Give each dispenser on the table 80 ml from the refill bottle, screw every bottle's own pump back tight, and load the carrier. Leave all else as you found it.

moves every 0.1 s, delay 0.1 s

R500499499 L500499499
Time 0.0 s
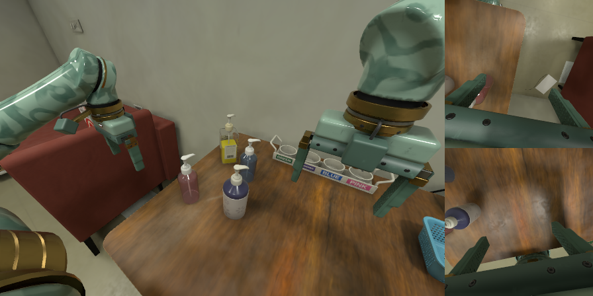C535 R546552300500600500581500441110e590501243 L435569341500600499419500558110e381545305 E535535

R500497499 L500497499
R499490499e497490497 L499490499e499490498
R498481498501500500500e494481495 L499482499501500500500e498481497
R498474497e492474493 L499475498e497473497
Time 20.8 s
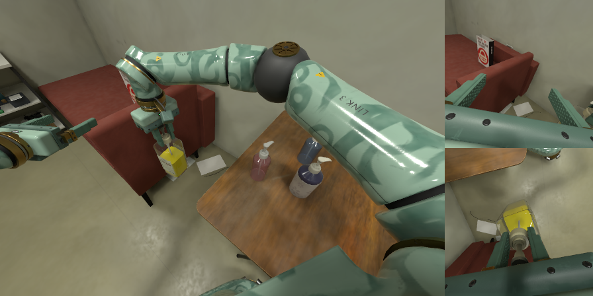C548 R455590345499600500438500422031e525530325 L401568341508527596600500492110e366541223 E480548

hold
hold
hold
hold
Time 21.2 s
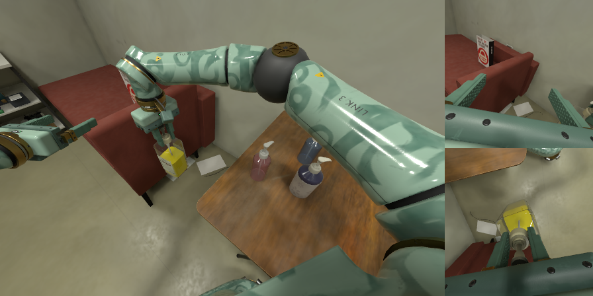C548 R455590345500600500438500422031e525530324 L401568341508527596600500492110e366541223 E480548

R501497499
hold
hold
hold
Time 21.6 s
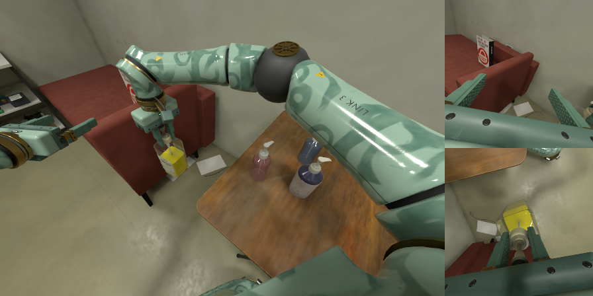C548 R455590345500600500438500422031e525530325 L401568341508527596600500492110e366541223 E480548

B498499500
B493495498
B485490495
B477484491
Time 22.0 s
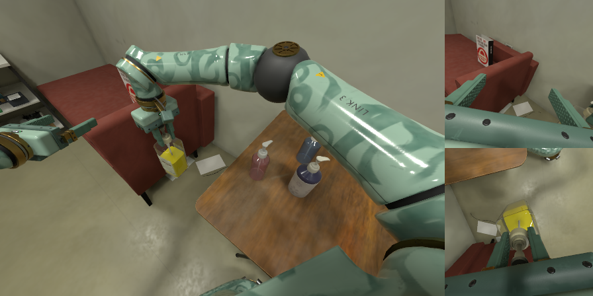C548 R455591345500600499438500422031e526530324 L401568341508527596600499492110e367541223 E480548

B470479488
B463474486
B456470484
B452467483
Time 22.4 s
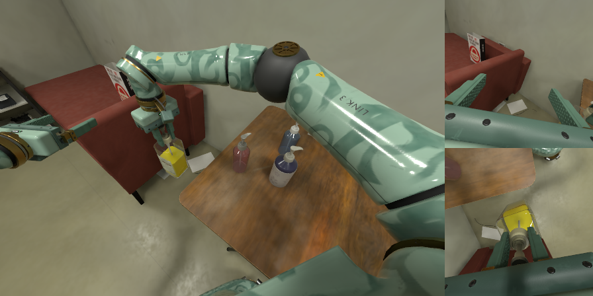C548 R455591345500600499438500422031e523530326 L401568341508527596600500492110e365541224 E480548

B449465481
B445463480
B444462480
B445463480
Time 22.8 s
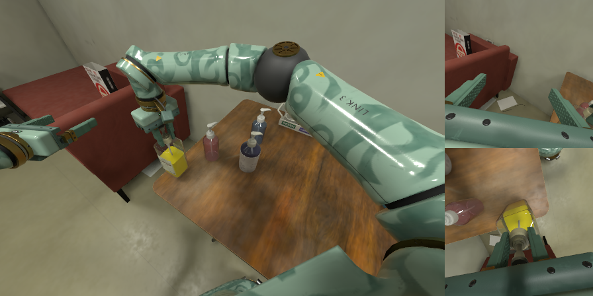C548 R455590345500600500438499422031e525530324 L401568341508527596600500492110e366541223 E480548

B447464480
B450466481
B454469484
B459472485
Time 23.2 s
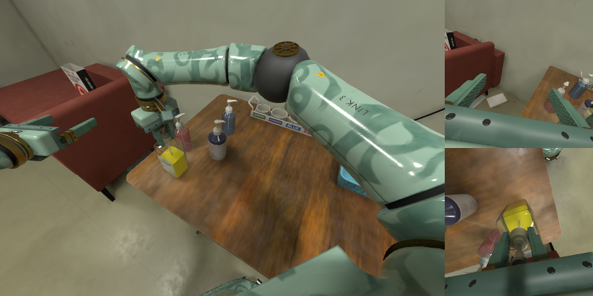C548 R455590345500600500438499422031e525530324 L400568341508527596600500492110e366541223 E480548

B465476487
B472481490
B480486493
B488491496
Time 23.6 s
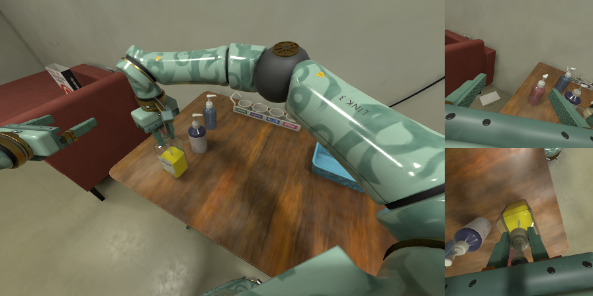C548 R455590345500600500438499422031e525530325 L400568341508527596600500492110e366541224 E480548

hold
hold
R499498500
hold
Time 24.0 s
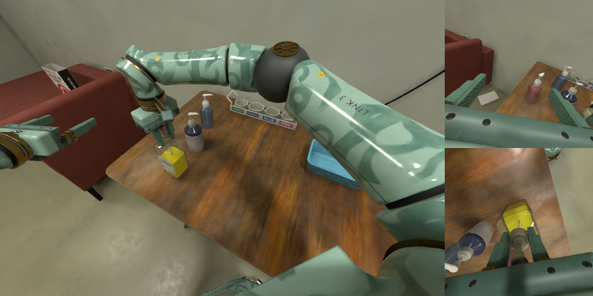C548 R455590345500600500438500422031e525530324 L401568341508527596600500492110e367541223 E480548

hold
R501498499500507500500 L506503498501500500494
R500498500500517500500 L512508496
R500498499500530500500 L523516492502501500500
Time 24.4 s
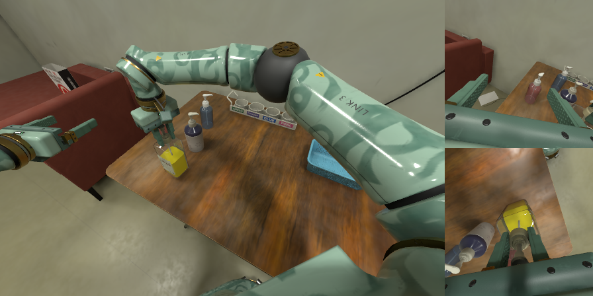C548 R455590345500600499429499429031e525530324 L403570340508527596600500492104e367542224 E480548

R501498499501541500500 L533522490503502500500
R501499499501548500500 L539527488504502499500
R501499500500551500500 L542529487505502499500
R501499499500553500500 L544530486505502499500
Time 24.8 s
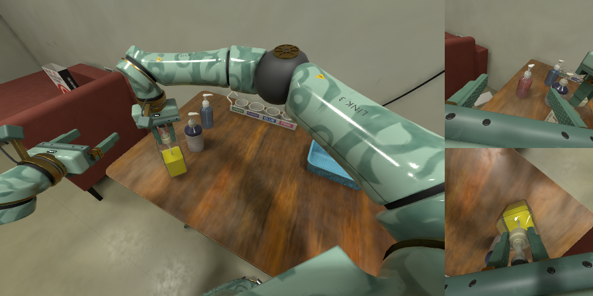C548 R455590345499600500402500478031e525531325 L415579336510523597599500490104e368550226 E480548

R500498500500553500500 L543530487505502500500
R500497499500553500500 L543531487504502500500
R501498499500554500500 L543532488504502499500
R501499500500554500500 L541534491503502499500
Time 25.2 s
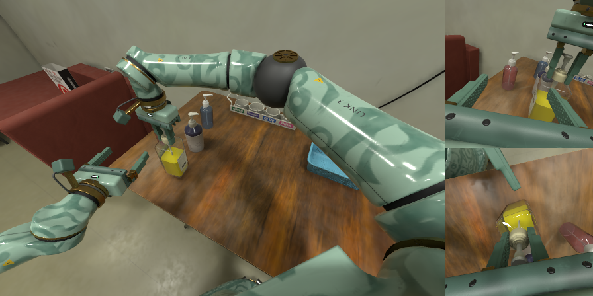C548 R455591345500600500415500553031e525533325 L433592331513517598599500487104e372564230 E480548

R501499500500553500500 L538537494502501500500e522533515
R500498500500553499500 L534538497
R500499499500552500500 L529536500
R500503499500547500500e502513500 L521528500
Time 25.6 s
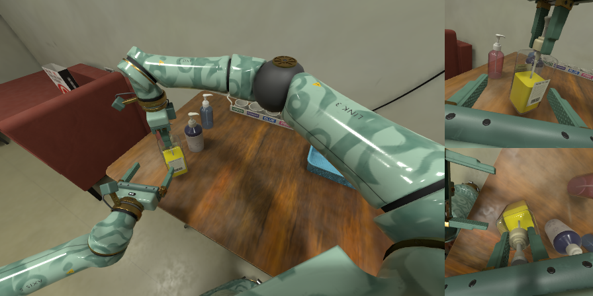C548 R455591345500600500485500599031e525536325 L449609330514514598599500486104e384582238 E480548

R501508500501539500500 L514518500
R501513499500526500500 L507508500
R500514499500514500500
R500511499
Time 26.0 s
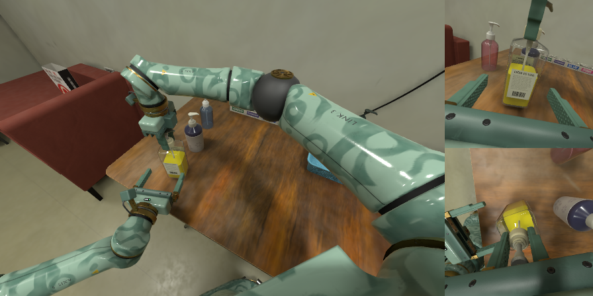C548 R456597346500600500526500596031e526542325 L453614330514514598599500486104e387585239 E480548

R500506499
hold
L501500499
hold
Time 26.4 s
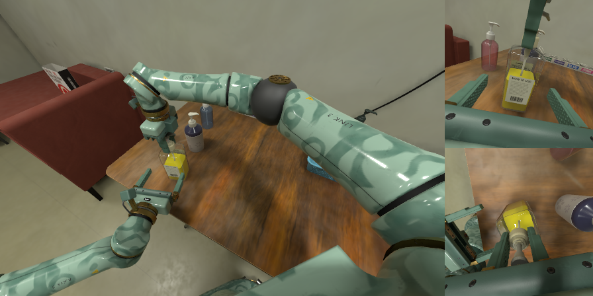C548 R455598345500600500527500596031e525543325 L453614330514514598599500486104e387585239 E480548

hold
L500499500
hold
L501500500
L503502500500498500500
L505504503500495500500
L507505510501494500500
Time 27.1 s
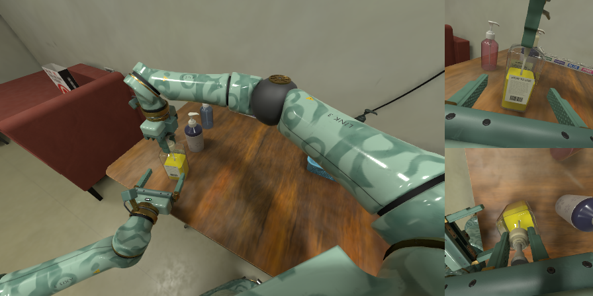C548 R455598345500600500527500596031e525543325 L454615330513514598599500487104e388586239 E480548

L507506519501495500488
L506506528500497500500
L504505532500498500500
L503504532
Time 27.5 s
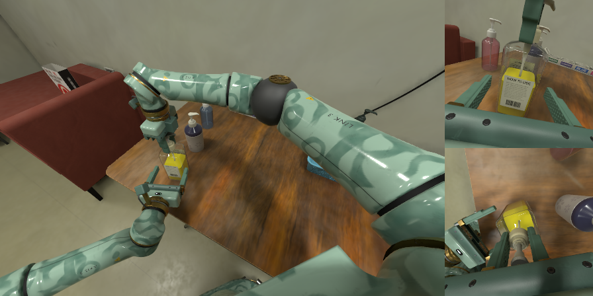C548 R455598345500600500527500596031e525543325 L456618338506513599600500494092e395591244 E480548

L502503526
L501501519e507495515
L501501511
hold
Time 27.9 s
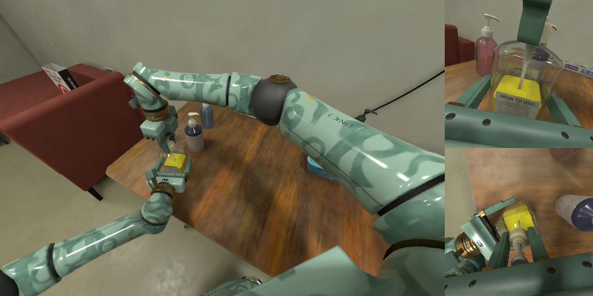C548 R455598345500600500527500596031e525543325 L457619350505513599600500495092e401590253 E480548

hold
hold
hold
L500499500500500500474
hold
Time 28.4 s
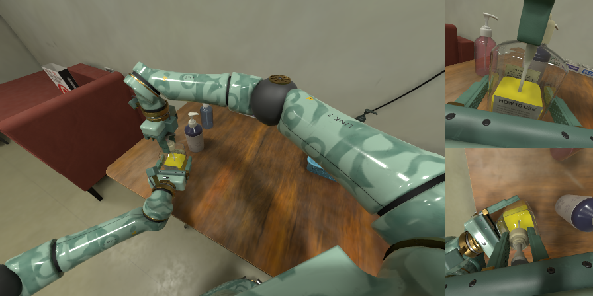C548 R455598345500600500527500596031e525543325 L457619350505513599600500495092e401590253 E480548

hold
hold
hold
L500499499500500500491
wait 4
L501500498
hold
hold
R501498500500478500500
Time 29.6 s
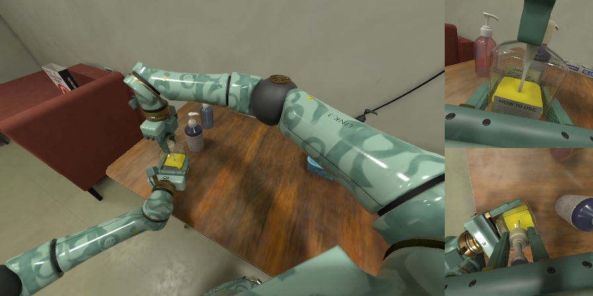C548 R455598345500600500527500596031e525543325 L457619350505513599600500495074e401590253 E480548

R501498500500455500500
R501499500500443500500
R500499500501442500500 L501500499500501501494
R500499500501442500500
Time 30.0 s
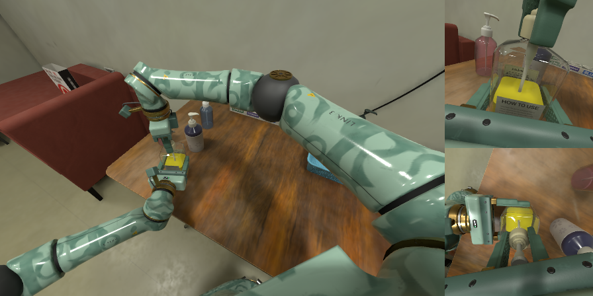C548 R456598345500600499457500590031e526540325 L457619350505513599600499495072e401590253 E480548

R500499500500443500500
R500499500500443500500
R500499500501443500500
R500499500501443500500
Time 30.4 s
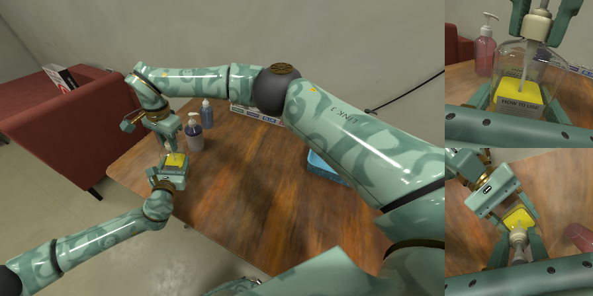C548 R456598345499600499408500539031e525538325 L457619350505513599600499495072e401590253 E480548

R500499500501443500500
R500499501501443500500 L501500499
R499499501501443500500
R499499500501442500500
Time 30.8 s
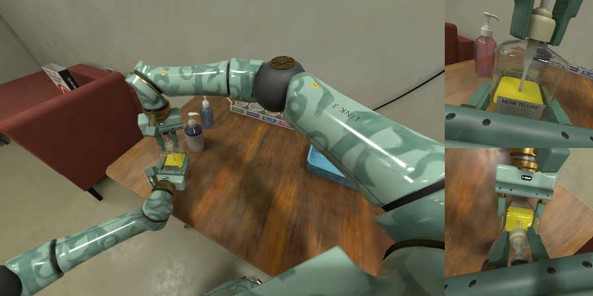C548 R456598346499600499414499450031e525535325 L457619351505513599600498495072e401590253 E480548

R499499500501443500500
R499499500501442500500
R499499500501443500500
R499499500501443500500
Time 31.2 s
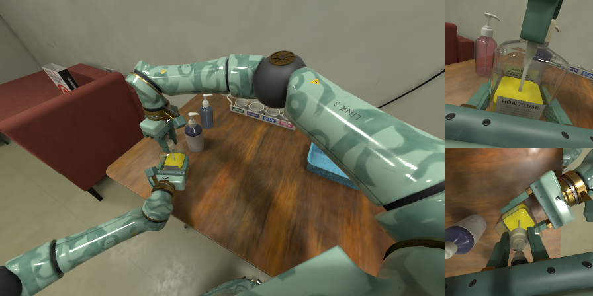C548 R456598346499600499479499402031e525533325 L457619350505512599600498495072e401590252 E480548

R498499500501443500500
R498499499501443500500
R499499499501443500500
R499499499501443500500
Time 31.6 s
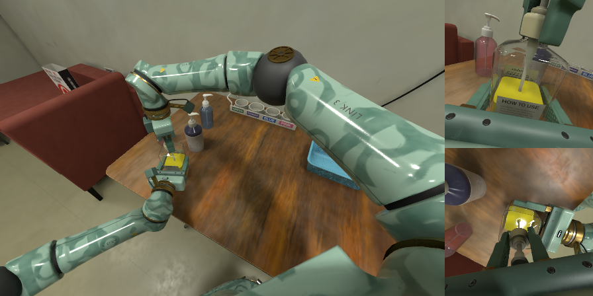C548 R456598346500600499557499418031e525531325 L457619350505512599600498495072e401590252 E480548

R499499499501442500500
R499499499501442500500
R499499499501443500500
R499499499501443500500
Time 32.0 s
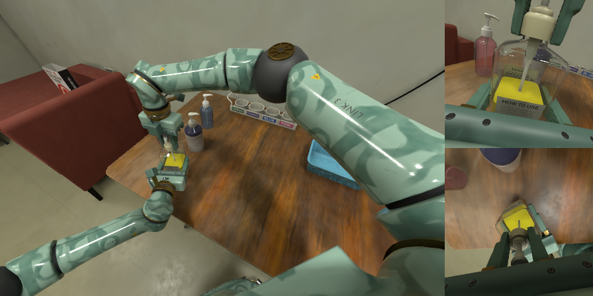C548 R456598346499600499599501487031e524530324 L457619350505512599600499495072e401590252 E480548

R499500498501447500540
R499500498501466500540
R500500499501487499537
R500500500
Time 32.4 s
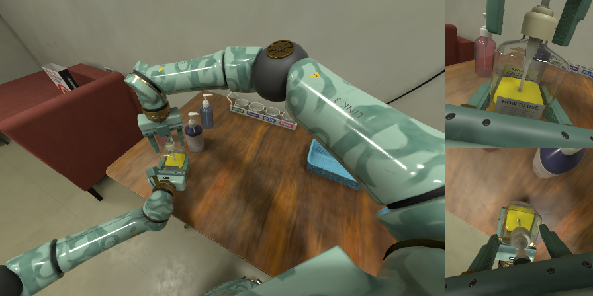C548 R456598345500600500593500537077e524529324 L457619350505513599600500495072e401590253 E480548

hold
hold
hold
hold
R500499499500523500500
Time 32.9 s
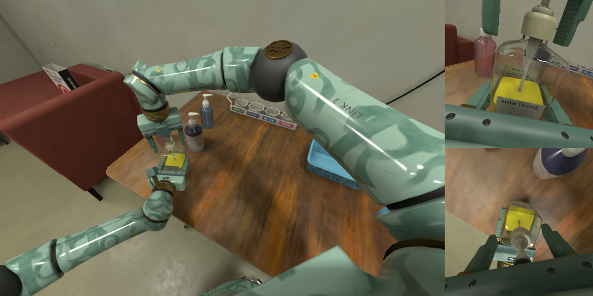C548 R455598346500600500593500537077e523529324 L457619350506513599600500494072e401590253 E480548

R500499499500546500500
R500499500500556500500e503505501
R501500500501557500500
R501500500501557500500
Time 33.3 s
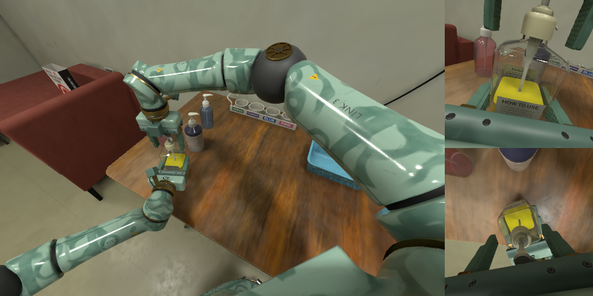C548 R455598346500600500597500476077e523530324 L457619350506513599600500494072e401590253 E480548

R500500499501557500500
R500499499500557501500
R500499500500557501500
R500499500500557500500
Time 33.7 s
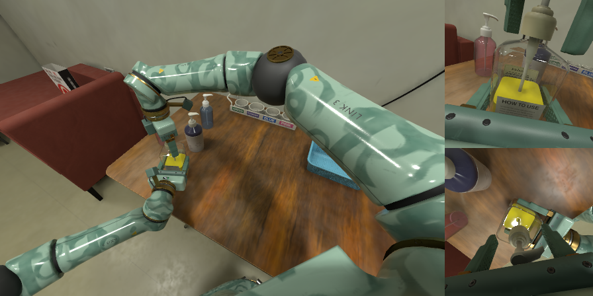C548 R456598345500600500547500412077e524531324 L457619350506513599600500494072e401590253 E480548

R500500499500557500500
R500500499501557500500
R500500500501557500500
R500500500500557500500
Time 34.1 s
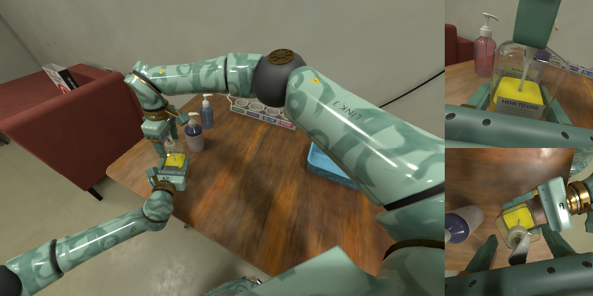C548 R455598345500600500457500410077e525533325 L457619350506513599600500494072e401590253 E480548

R500499500500557500500e501507501
R501499500500557500500
R501500499500557500500
R500500499501556500500
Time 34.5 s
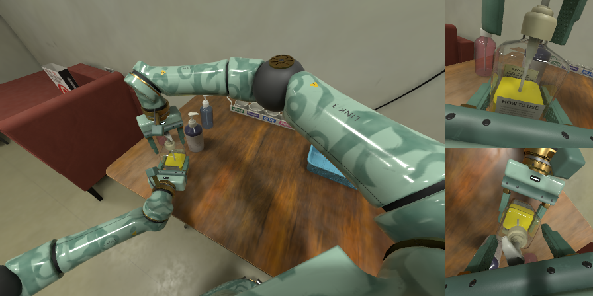C548 R456598346499600500408499460077e525535325 L457619350506513599600500494072e401590253 E480548

R500499500501557499500
R500499500500557500500
R500500499500557500500
R500500499500556500500
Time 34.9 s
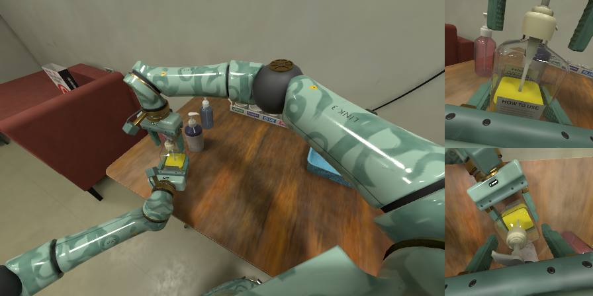C548 R456598346500600500409500541077e525537325 L457619350506513599600500494072e401590253 E480548

R500500499500556500500
R500499500500557500500
R500499500500557500500
R500499499500557500500
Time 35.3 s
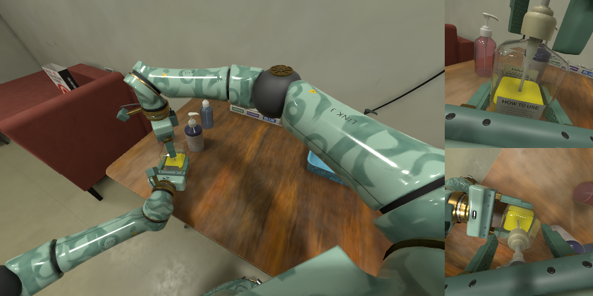C548 R455598346500600500468500595077e525539325 L457619350506513599600500494072e401590253 E480548

R500500500501553500500
R501500500501534500500
R500500499500513500500
hold
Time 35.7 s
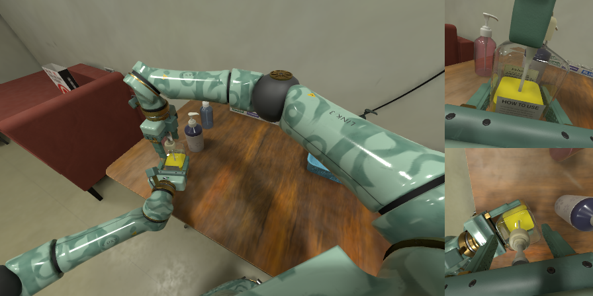C548 R456598346500600500529500596077e526541325 L457619350506513599600500494072e401590253 E480548

R500499499500499500460
R500499500500499500460
R500499500500500500468
hold
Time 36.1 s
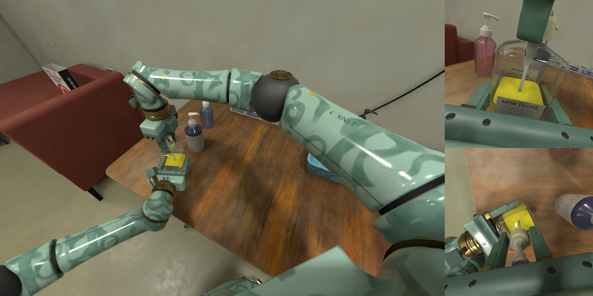C548 R455598346500600500528500596031e525541325 L457619350506513599600500494072e401590253 E480548

hold
hold
R501499499500477500500
R501499499500454500500e500498501
R501499500500444500500
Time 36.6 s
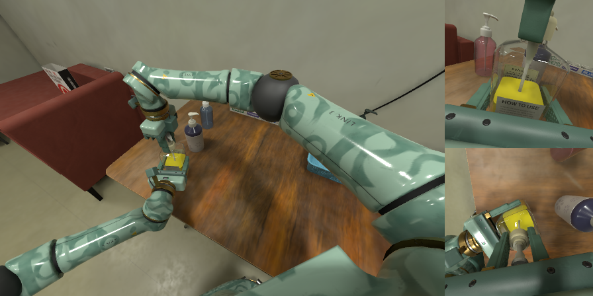C548 R455598345500600500517500599031e526541325 L457619350505513599600500495072e401590253 E480548

R500500500500444500500
R500500500500443499500
R500500500500442499500
R501500501500443499500
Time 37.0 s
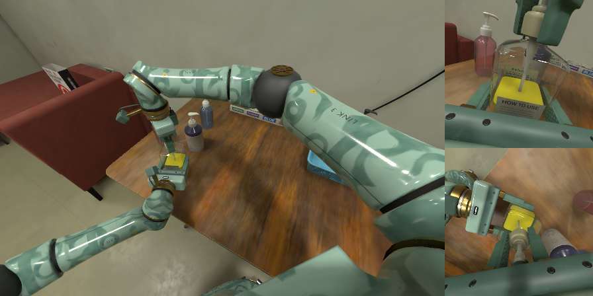C548 R455598345499600500432499573031e525538325 L457619350505514599600499495072e401590253 E480548

R501500501500443500500
R501500501500443500500
R500500501500442499500
R500500501501442499500
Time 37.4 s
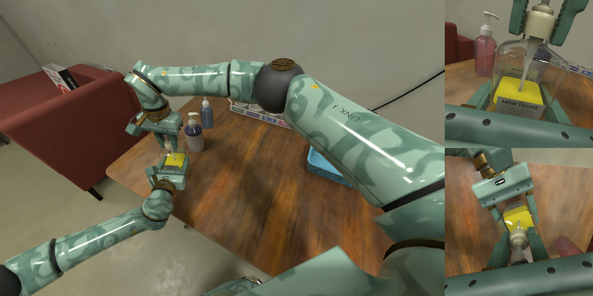C548 R456597345499600500400499510031e526536326 L457619351505514599600498495072e401589253 E480548

R500500501501442499500
R500500501501443499500
R499500501501443499500
R499500501501443499500
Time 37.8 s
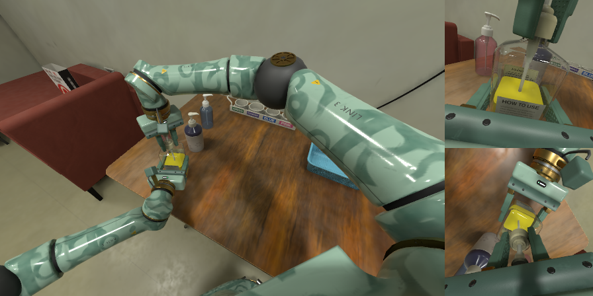C548 R456597345499600499433499426031e525533325 L457619350505513599600497495072e401590253 E480548

R499500501501442500500
R499500501501442500500
R498500500501443500500
R498500500501443500500
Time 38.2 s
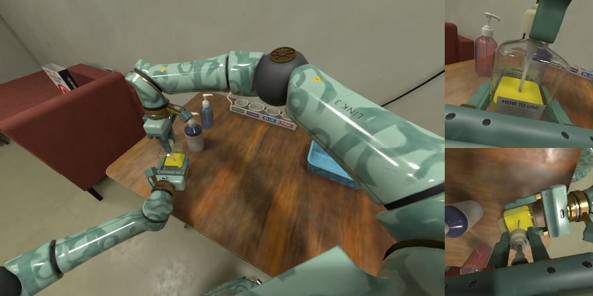C548 R456597345499600499510499400031e525531325 L457619350505512599600498495072e401590252 E480548

R498500499501443500500
R498500499501443500500
R498500499501442500500
R498500499501442500500
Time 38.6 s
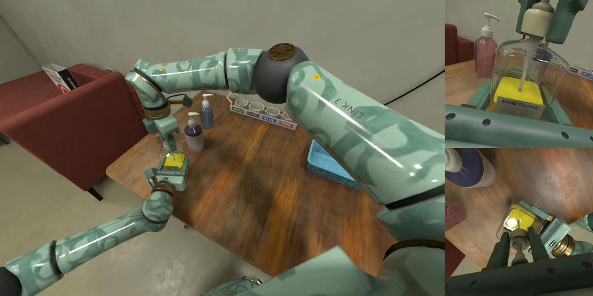C548 R456597346500600499573500431031e524530324 L457619350505512599600498495072e401590252 E480548

R499500498500443500500
R499500498500443500500
R499499498500447500500
R499500498499466500500
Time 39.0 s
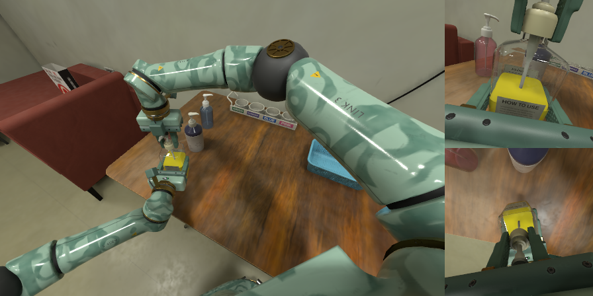C548 R456597346500600500600500508031e524529324 L457619350505512599600499495072e401590252 E480548

R500500498499486500500
hold
R500500498
R500500498500501500540 L500500500498500501528
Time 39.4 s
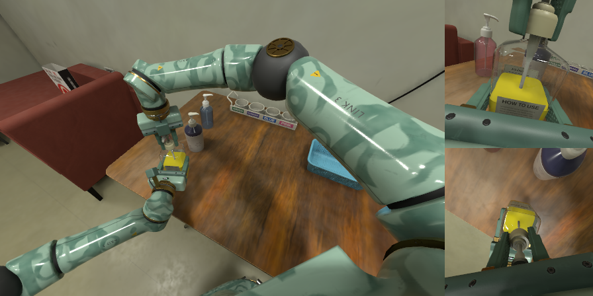C548 R456597346500600500592500538031e524528324 L457619350505512599600500495072e401590252 E480548

R500500498500501500540
R500499499500501500534
hold
hold
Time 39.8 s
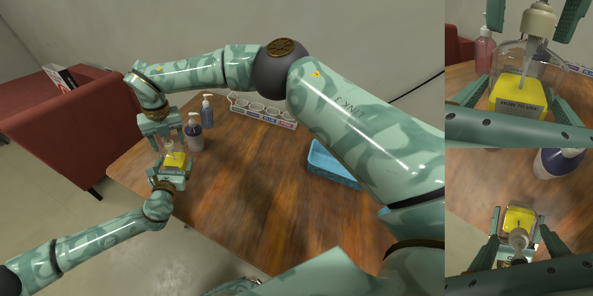C548 R456597345500600500593500538077e524528324 L457619350505514599600500495100e401590253 E480548

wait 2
L501499498
L500499495
R500500499499503500500 L499498486
R500500499498509500500 L499496476
